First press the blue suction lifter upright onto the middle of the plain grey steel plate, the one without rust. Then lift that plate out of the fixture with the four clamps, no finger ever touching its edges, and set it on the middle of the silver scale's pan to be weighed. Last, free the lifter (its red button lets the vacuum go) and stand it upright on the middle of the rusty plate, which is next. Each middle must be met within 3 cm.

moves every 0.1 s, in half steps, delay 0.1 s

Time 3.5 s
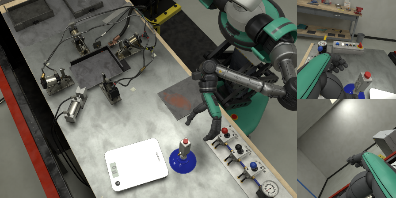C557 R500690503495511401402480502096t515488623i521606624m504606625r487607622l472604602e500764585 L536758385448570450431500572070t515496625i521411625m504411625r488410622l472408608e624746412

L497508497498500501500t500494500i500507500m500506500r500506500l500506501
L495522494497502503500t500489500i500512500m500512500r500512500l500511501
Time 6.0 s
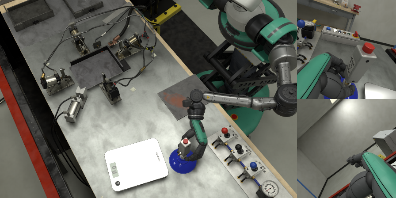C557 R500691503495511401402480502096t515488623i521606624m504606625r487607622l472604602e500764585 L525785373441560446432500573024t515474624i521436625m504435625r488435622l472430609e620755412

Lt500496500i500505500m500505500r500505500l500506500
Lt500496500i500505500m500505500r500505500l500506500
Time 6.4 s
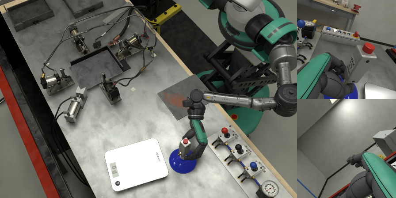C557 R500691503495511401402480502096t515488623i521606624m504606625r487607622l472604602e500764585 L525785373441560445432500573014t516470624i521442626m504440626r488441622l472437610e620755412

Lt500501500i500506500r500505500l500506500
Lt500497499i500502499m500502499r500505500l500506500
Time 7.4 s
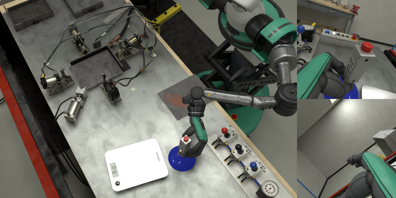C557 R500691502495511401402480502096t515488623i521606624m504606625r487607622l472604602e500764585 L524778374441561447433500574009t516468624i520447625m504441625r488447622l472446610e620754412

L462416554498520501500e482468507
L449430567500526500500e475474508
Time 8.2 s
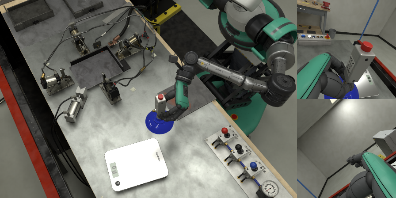C557 R500691502495511401402480502096t515488623i521606624m504606625r487607622l472604602e500764585 L502753402426560470463500593009t516468624i520447625m504441625r488448622l472446610e609743416

L432488584500530500500e454490521
L432496584500530500500e454498521
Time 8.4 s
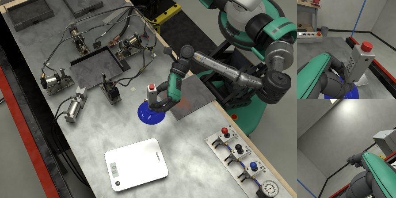C557 R500691503495511401402480502096t515488623i521606624m504606625r487607622l472604602e500764585 L494752411423560479473500596009t516468624i520447625m504441625r488448622l472446610e605742417

L431496583498530501500e454496523
L431498585500530500500e455498525
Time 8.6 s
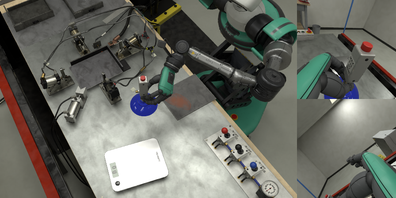C557 R500691503495511401402480502096t515488623i521606624m504606625r487607622l472604602e500764585 L487752420421560487484500599009t516468624i520447625m504441625r488448622l472446610e600741420

L431496585500530500500e454496529
L432498584501528502500e451502532
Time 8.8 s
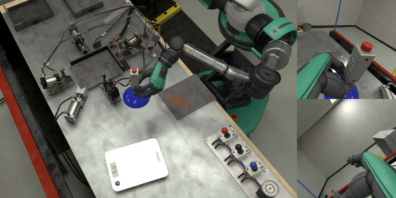C557 R500691502495511401402480502096t515488623i521606624m504606625r487607622l472604602e500764585 L481752426421560493492500600009t516468624i520447625m504441625r488448622l472446610e595741422

L431498583500528503500e449500536
L430498584500528503500e452500539
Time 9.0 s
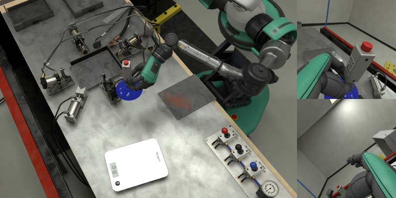C557 R500691503495511401402480502096t515488623i521606624m504606625r487607622l472604602e500764585 L472752438420560504504500600009t516468624i520447625m504441625r488448622l472446610e589741426

L430498584498528501500t499478492e448502544
L431496585500528500500e448502550
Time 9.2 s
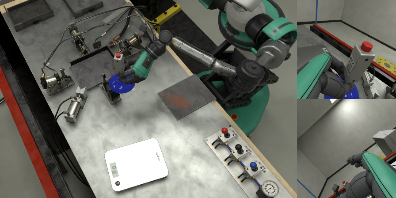C557 R500691502495511401402480502096t515488623i521606624m504606625r487607622l472604602e500764585 L464752446421560512515500599009t516468624i520447625m504441625r488448622l472446610e584741430

L431498583500526500500e449504554
L430496584500526503500e449504560
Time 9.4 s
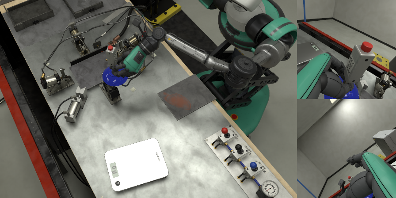C557 R500691503495511401402480502096t515488623i521606624m504606625r487607622l472604602e500764585 L457753456423561519524500597009t516468624i520447625m504441625r488448622l472446610e578741435

L430498584500526503500e451504566
L430504581501524502500
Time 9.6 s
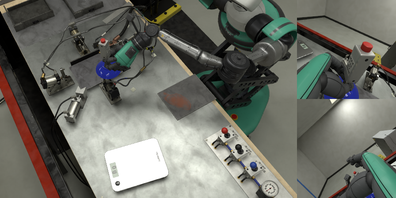C557 R500691503495511401402480502096t515488623i521606624m504606625r487607622l472604602e500764585 L450753465425560526533500594009t516468624i520447625m504441625r488448622l472446610e573742441

L433512576501522502500
L441536563500518500500
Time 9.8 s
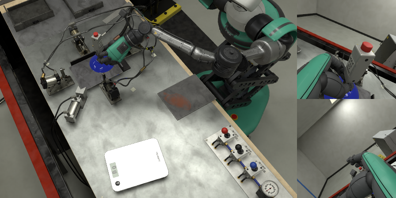C557 R500691503495511401402480502096t515488623i521606624m504606625r487607622l472604602e500764585 L442753473427560533541500591009t516468624i520447625m504441625r488448622l472446610e568742449

L450556546498512501500
L462570527
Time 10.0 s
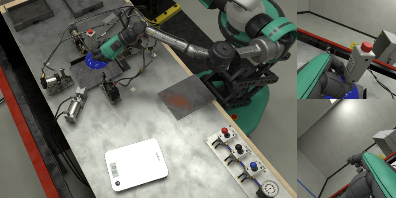C557 R500691503495511401402480502096t515488623i521606624m504606625r487607622l472604602e500764585 L436758480430561538547500588009t516468624i520447625m504441625r488448622l472446610e563745457

L472576513501502502500
L480566507
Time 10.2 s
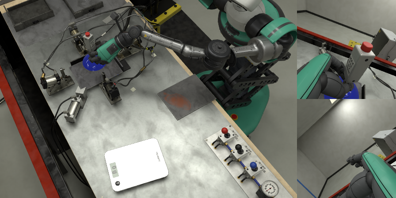C557 R500691503495511401402480502096t515488623i521606624m504606625r487607622l472604602e500764585 L432765483430560539549500587009t516468624i520447625m504441625r488448622l472446610e561749462

L487552503
L493528504
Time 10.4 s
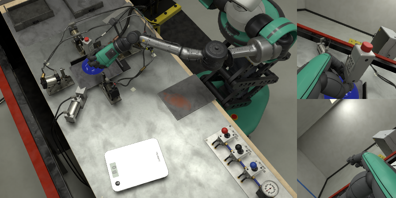C557 R500691502495511401402480502096t515488623i521606624m504606625r487607622l472604602e500764585 L430772483430560539549500587009t516468624i520447625m504441625r488448622l472446610e559753465

L497512500
hold
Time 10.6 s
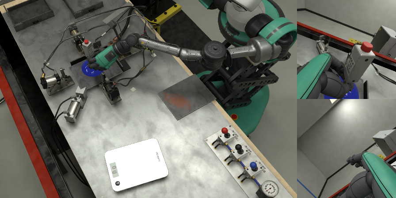C557 R500691503495511401402480502096t515488623i521606624m504606625r487607622l472604602e500764585 L430775484430560539549500587009t516468624i520447625m504441625r488448622l472446610e559755466

hold
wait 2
L503496500t498479492i500507497m501507497
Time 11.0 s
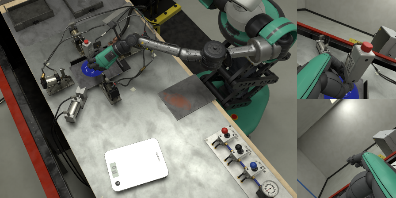C557 R500691503495511401402480502096t515488623i521606624m504606625r487607622l472604602e500764585 L429775484430560539549500587009t516468624i520447625m504441625r488448622l472446610e558755467

L504494499
hold
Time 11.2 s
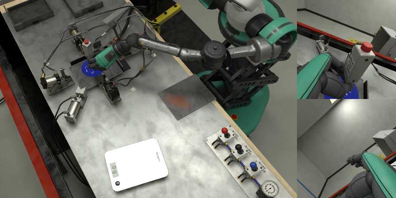C557 R500691503495511401402480502096t515488623i521606624m504606625r487607622l472604602e500764585 L430775484430560539549500587009t515468624i521447625m504441625r488447622l472446610e559755467

hold
hold
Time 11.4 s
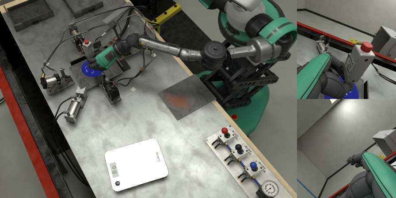C557 R500691503495511401402480502096t515488623i521606624m504606625r487607622l472604602e500764585 L430775483430560539549500587009t515468624i521447624m504441625r488447622l472446610e559755466

L505510509500498500500e499496498
L509522513500496500500
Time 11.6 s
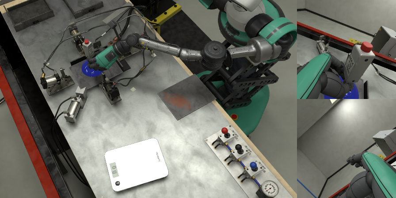C557 R500691503495511401402480502096t515488623i521606624m504606625r487607622l472604602e500764585 L430775483430560539549500587009t515468624i521447624m504441625r488447622l472446610e559755466

L508528512500496500500
L504528507
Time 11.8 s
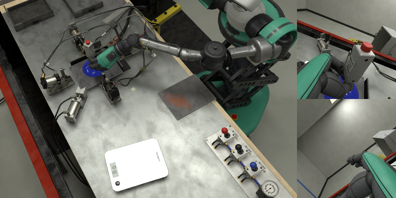C557 R500691503495511401402480502096t515488623i521606624m504606625r487607622l472604602e500764585 L430777485430560538548500588009t515468624i521447624m504441625r488447622l472446610e559755466

L501528504499498498500
L501526502i500506498
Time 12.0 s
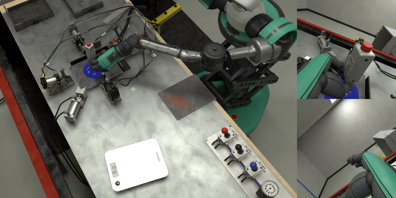C557 R500691503495511401402480502096t515488623i521606624m504606625r487607622l472604602e500764585 L431781486429560537547500588009t515468624i521447624m504441625r488447622l472446610e559756465

L502530499
L500536497
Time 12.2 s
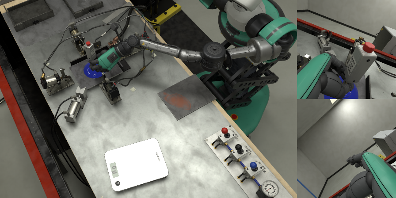C557 R501690503495511401402479502096t515488623i521606624m504606625r487607622l472604602e500764585 L431782486429560537547501588009t516468624i521447625m504441625r488447621l472446610e558757466

L499536498t501478492i499510496m500505498r500502499
hold
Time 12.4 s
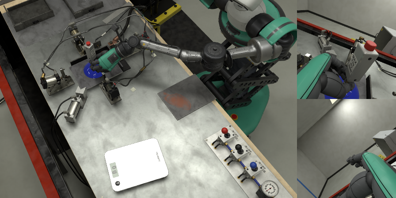C557 R501690503495511401402479502096t515488623i521606624m504606625r487607622l472604602e500764585 L431783486429560537547502588009t519468624i522447625m505442625r488447621l472446610e559757466

hold
hold
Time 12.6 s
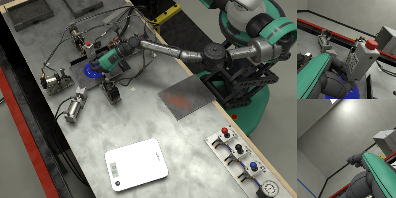C557 R501690503495511401402479502096t515488623i521606624m504606625r487607622l472604602e500764585 L431783486429560537547501588008t521467624i522447625m504442625r488446621l472446610e559758466

L496512498t497475491i498512495m500506498r500502499
L496496498t498471488i498514494m500507497
L496478498t498470487i498515493r500503499
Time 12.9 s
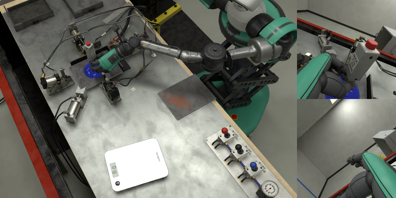C557 R501690503495511401402479502096t515488623i521606624m504606625r487607622l472604602e500764585 L431783486429560537547501588008t521467624i521447625m504442625r488446621l472446610e559758466

L496458495m500508497
L499430496501500502500t501470487
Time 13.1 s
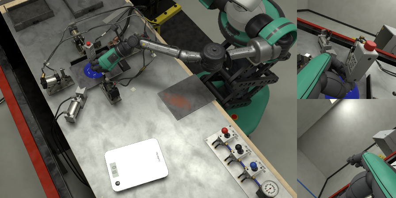C557 R500691503495511401402480502096t515488623i521606624m504606625r487607622l472604602e500764585 L431782486430561537546500589008t519467624i520447625m504441625r488446621l472446610e558757466

L503402497e503454510
L511386501e506446510
